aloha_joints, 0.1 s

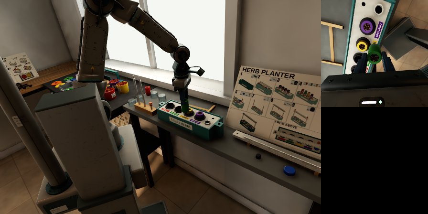R joints 43 21 -38 122 19 43 34, 160 -396 170, 0 -1 -100, -79 61 -1, 35. Torso joints 569. Base. Camera -617 -125 624, 85 -17 -50, -27 -95 -14
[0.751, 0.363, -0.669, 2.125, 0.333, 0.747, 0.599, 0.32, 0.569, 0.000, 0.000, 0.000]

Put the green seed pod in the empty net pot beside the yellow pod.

[0.664, 0.397, -0.644, 2.073, 0.348, 0.774, 0.710, 0.23, 0.569, 0.000, 0.000, 0.000]
